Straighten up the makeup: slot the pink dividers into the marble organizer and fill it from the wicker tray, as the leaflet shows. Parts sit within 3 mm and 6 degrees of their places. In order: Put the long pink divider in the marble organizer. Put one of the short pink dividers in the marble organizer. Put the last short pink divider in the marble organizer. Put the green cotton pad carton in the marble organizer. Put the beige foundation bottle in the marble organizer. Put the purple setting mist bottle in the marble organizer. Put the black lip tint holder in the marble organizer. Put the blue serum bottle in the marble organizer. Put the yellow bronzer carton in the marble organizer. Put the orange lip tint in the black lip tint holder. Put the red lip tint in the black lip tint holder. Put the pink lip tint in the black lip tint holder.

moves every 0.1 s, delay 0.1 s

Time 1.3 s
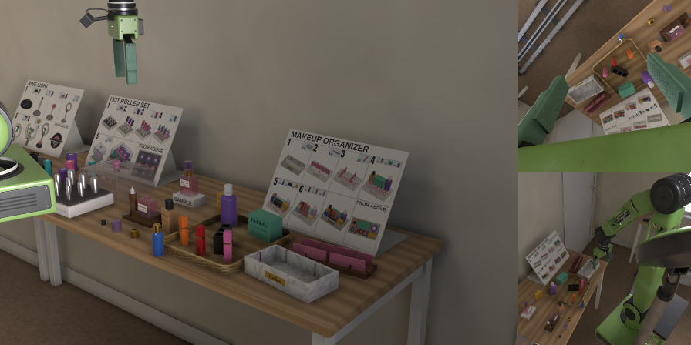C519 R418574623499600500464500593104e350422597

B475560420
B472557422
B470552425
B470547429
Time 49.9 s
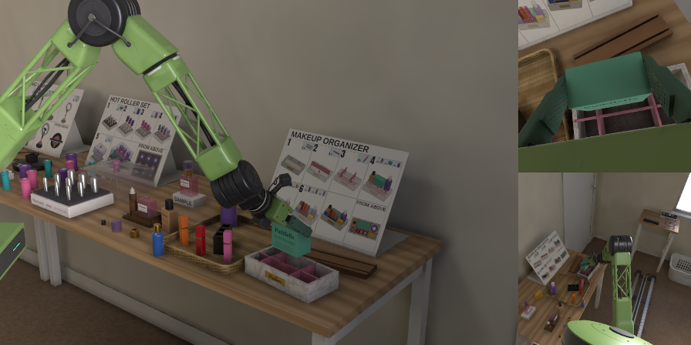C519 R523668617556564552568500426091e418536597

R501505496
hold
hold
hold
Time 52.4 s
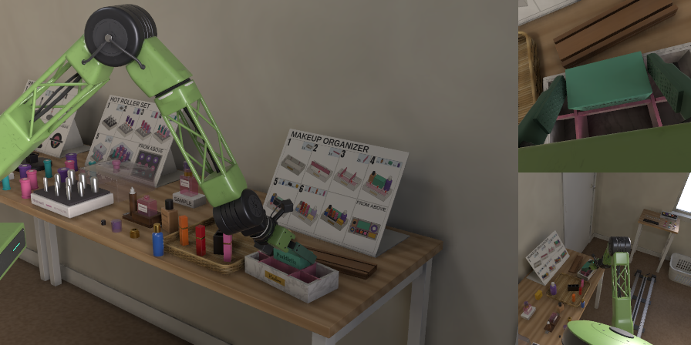C519 R524683615556564552568500427104e426545595

R500484500
R497472503500499500500
R492466508499497500500
R478470520499493500500
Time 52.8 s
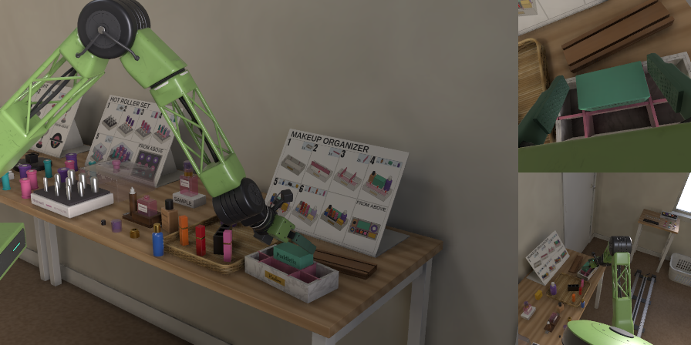C519 R522672617555564553570500428104e420538597

R465481531500490501460
R459490537500488501460
R458492538499487501460
R457495539499487501460
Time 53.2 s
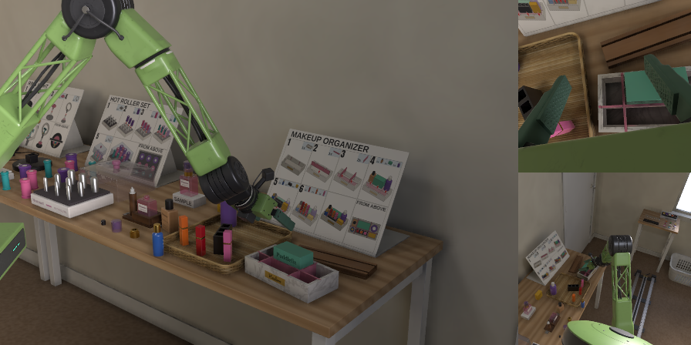C519 R508666629547565560579500439090e414532601

R457496539499487501469
R457497539499487501500
R457498538500487501500
R456499538500486501500
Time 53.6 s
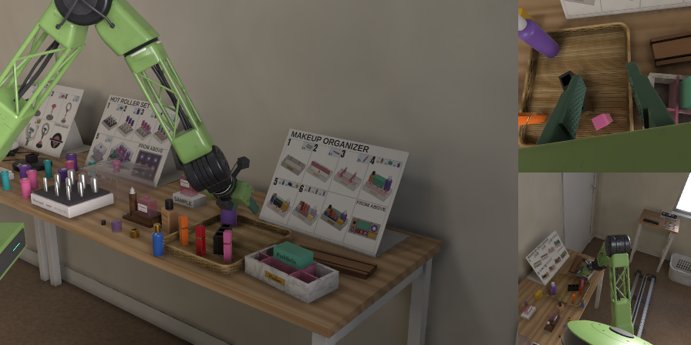C519 R488664648533566567590499456053e406524611

R456500538499486501500
R456499538499487501500
R456500538499487501500
R456501537499487501500
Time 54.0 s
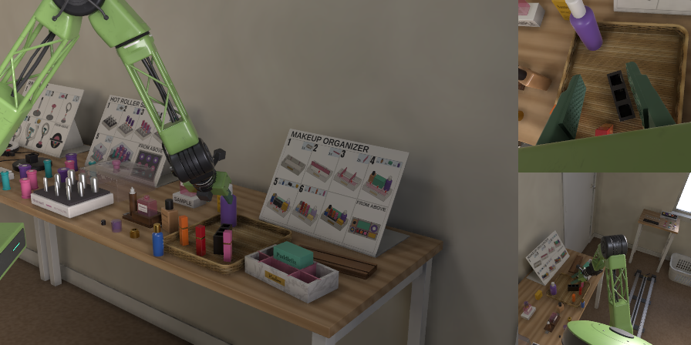C519 R469664664519568571597500474053e401520620

R456501538499487501500
R457502537499486501500
R457503537499487501500
R458504536500487500500
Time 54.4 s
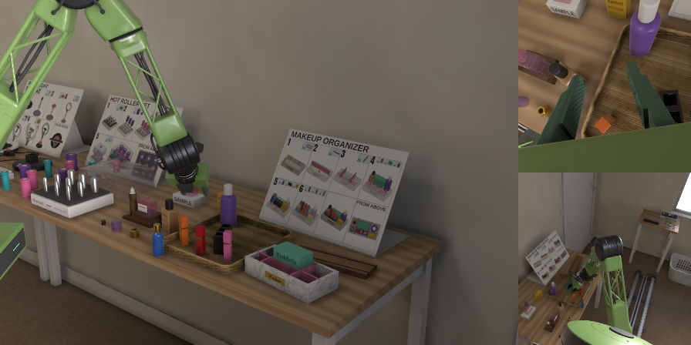C519 R450665680505569572600500493053e397517630

R460504534500488500500
R466506528499490501500
R472506522499492501500
R482506515500494500500
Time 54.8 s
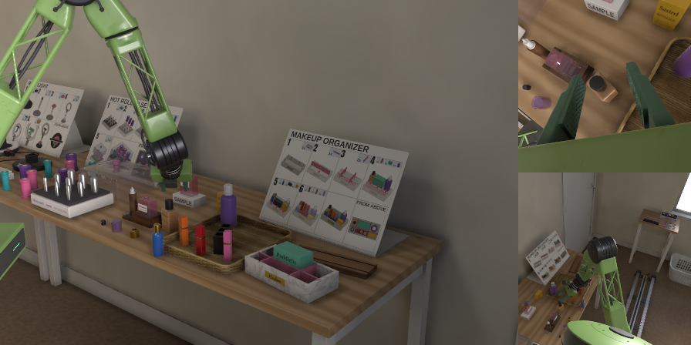C519 R436667692494570571600500508053e394517639

R490506509500496500500
R495504504
hold
hold
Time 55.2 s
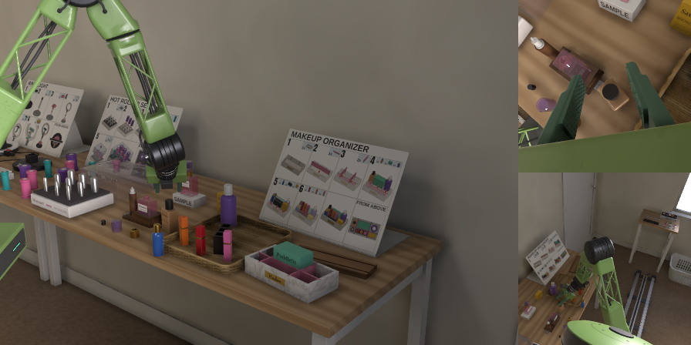C519 R433669695492570571599500511053e395518641

hold
R501507500
R501515501501501500500
R501521501
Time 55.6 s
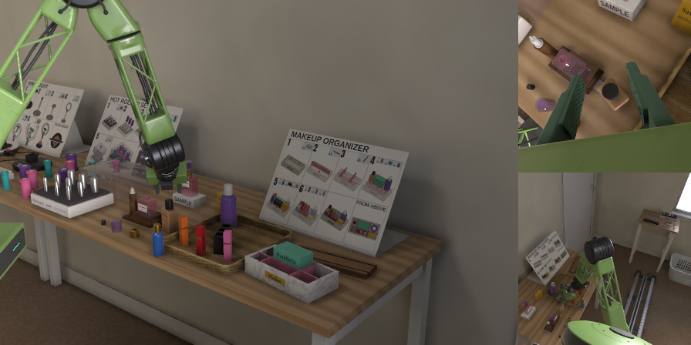C519 R433672695492569571599500511053e398520641

R500522500
R500517500
R500511500
R500505500
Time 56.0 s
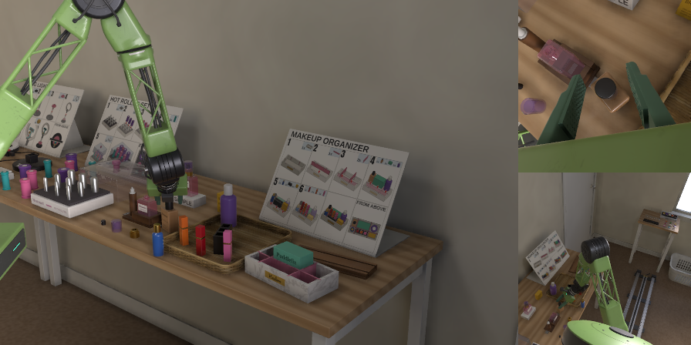C519 R433679695492569572599500510053e404524642

hold
hold
R500499500500500500460
R500500500500500500460
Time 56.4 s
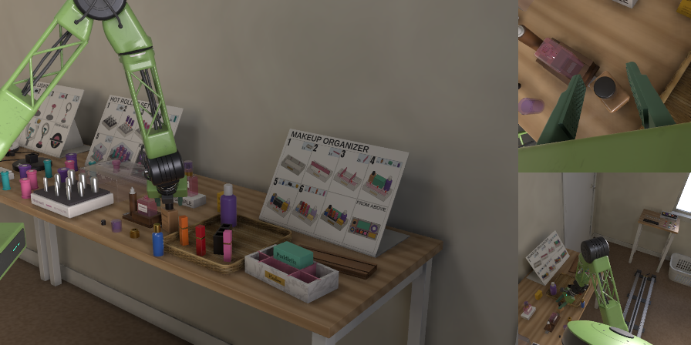C519 R433680695493569572599500510052e405525643

R500500500500500500460
R500500500500500500462
hold
hold
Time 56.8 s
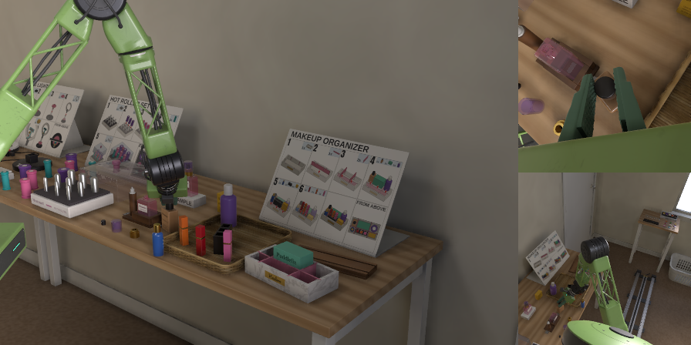C519 R433680695493569572599500510023e405525643

hold
hold
R500492500
R501482499
R504468496500502500500
